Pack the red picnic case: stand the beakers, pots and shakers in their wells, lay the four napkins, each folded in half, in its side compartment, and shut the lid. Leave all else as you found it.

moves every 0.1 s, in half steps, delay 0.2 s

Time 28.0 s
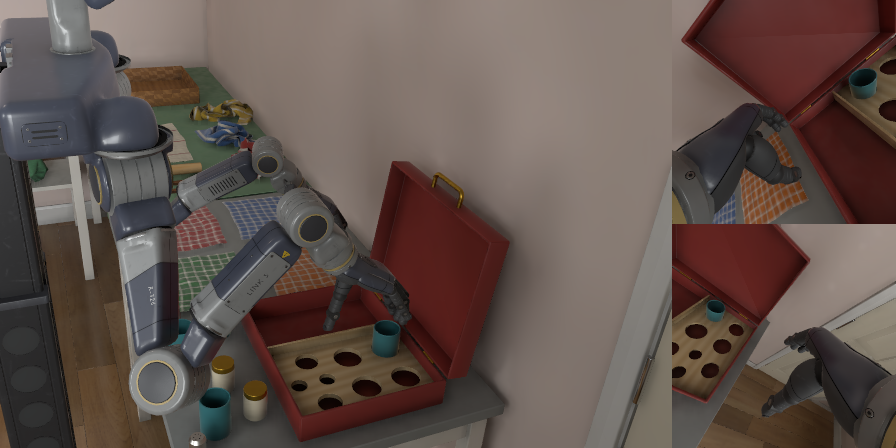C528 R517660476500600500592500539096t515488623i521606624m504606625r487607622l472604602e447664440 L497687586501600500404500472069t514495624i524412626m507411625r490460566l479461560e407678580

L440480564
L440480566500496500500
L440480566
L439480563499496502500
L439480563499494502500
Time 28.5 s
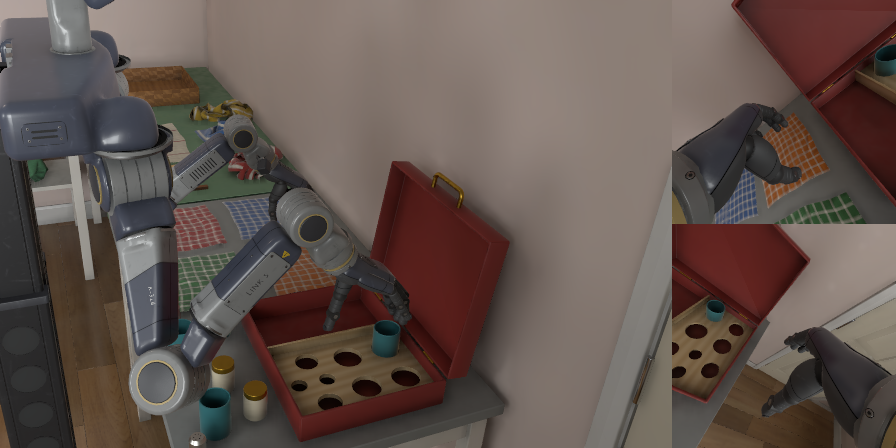C528 R517660476500600500592500539096t515488623i521606624m504606625r487607622l472604602e447664440 L479680606501600500405501468069t514495624i524412626m507411625r490460566l479461560e398680581

L440482566
L440482566502496501500
L440480564502496501500
L440480564500496500500
L445482559500496500500
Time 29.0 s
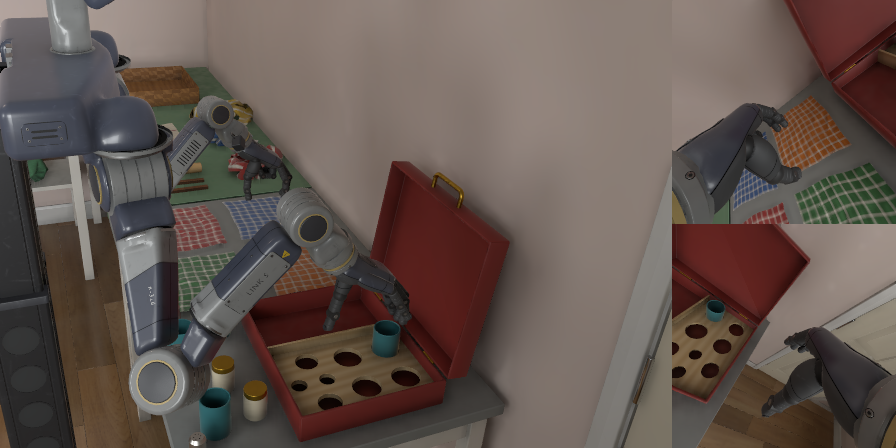C528 R517660476500600500592500539096t515488623i521606624m504606625r487607622l472604602e447664440 L464676622500600500407500464069t514495624i524412626m507411625r490460566l479461560e397680582

L451482553500496500500
L460486544
L469490532500498500500
L482494516
L493498506
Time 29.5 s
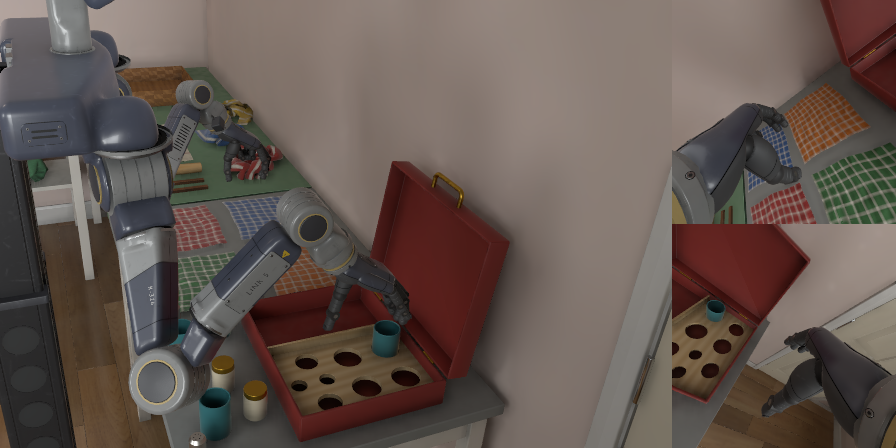C528 R517660476500600500592500539096t515488623i521606624m504606625r487607622l472604602e447664440 L451671636501600500408500461069t514495624i524412626m507411625r490460566l479461560e401679587

hold
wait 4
L496500498
hold
L498500499
hold
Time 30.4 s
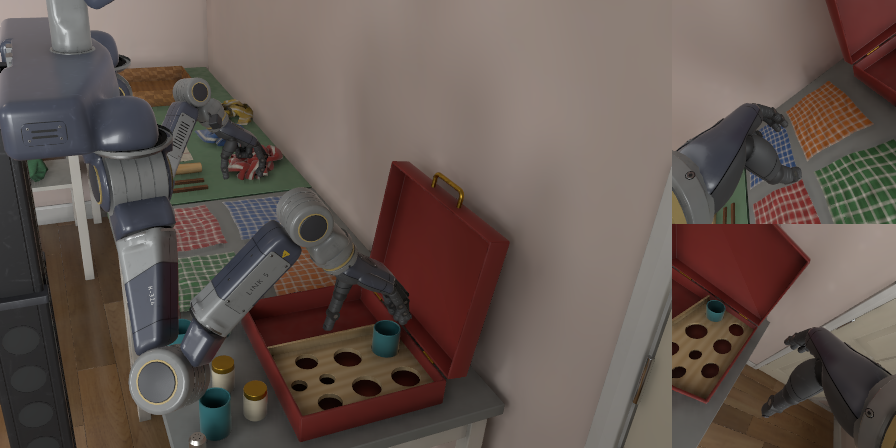C528 R517660476500600500592500539096t515488623i521606624m504606625r487607622l472604602e447664440 L449671638500600500408500461069t514495624i524412626m507411625r490460566l479461560e402679588

hold
B496500500
B484500500
L494498499500500500500 B468500500
L486494496 B456500500
B450500500
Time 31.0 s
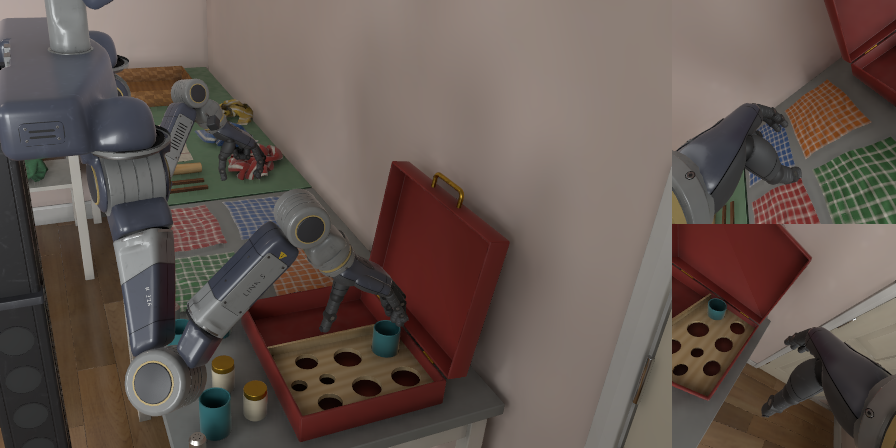C528 R513661474499600500592501539096t515488623i521606624m504606625r487607622l472604602e440664437 L445672636499600499408499461069t514495624i524412626m507411625r490460566l479461560e395679585

B453500500
B463500500
B478500500
hold
hold
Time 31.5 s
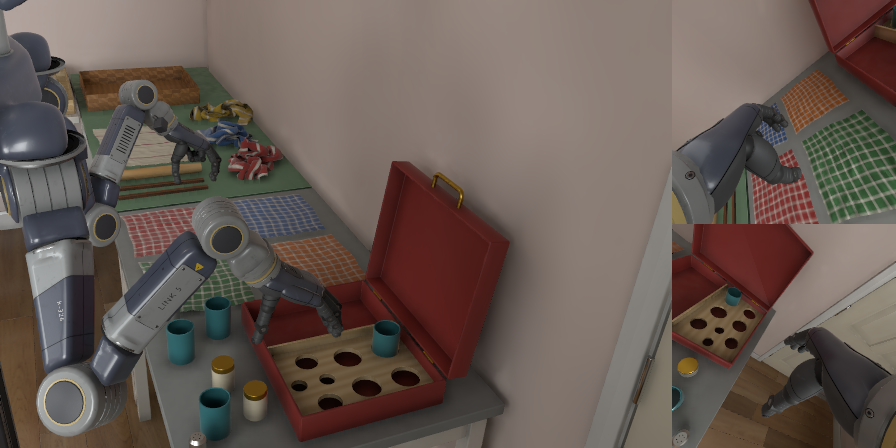C528 R489659464501600500592499539096t515488623i521606624m504606625r487607622l472604602e422664429 L421670626501600500408501461069t514495624i524412626m507411625r490460566l479461560e377679578

hold
hold
hold
hold
hold
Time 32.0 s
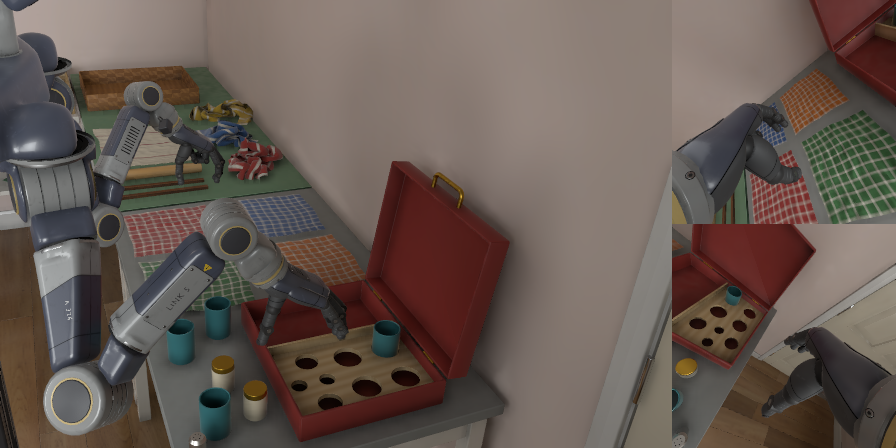C528 R492661465499600500592501539096t515488623i521606624m504606625r487607622l472604602e421664428 L424671627500600500408500461069t514495624i524412626m507411625r490460566l479461560e375679577

hold
hold
L500500500
hold
Ri501500500r500495501
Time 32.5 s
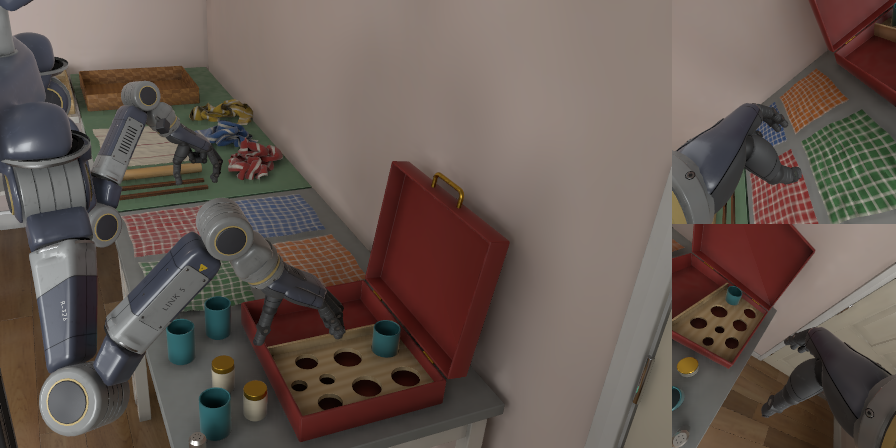C528 R491660465500600500592500539096t515488623i521606624m504606625r487607622l472604602e420664428 L423671627500600500408500461069t514495624i524412626m507411625r490460566l479461560e375679577

Rm501500500r500472499l501485506
Ri502500500m502500500r501440477l505454502 L497500501
Rr502442452l507437477
Rr505468448l506454454
Rr502494469l504483458
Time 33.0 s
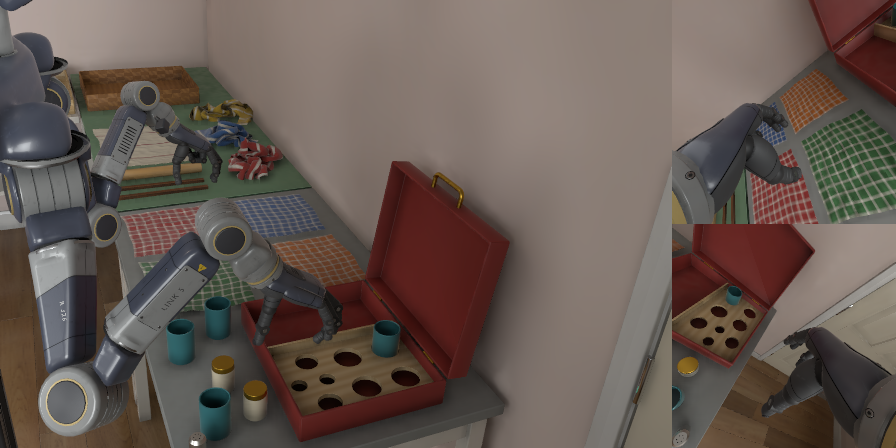C528 R491660465500600500592500539096t515488623i523605624m505606625r485557610l473570608e420664428 L423671626500600500408500461069t514495624i524412626m507411625r490460566l479461560e375679577

Rr500500489l501499481
Rl500502495
R492504503500502500500t500506501i500492501m500493500r500500499l501501497
R477520512500506500500t500512501m500488500r500500499
R463536521500510500500t500508501i501493501m500488500
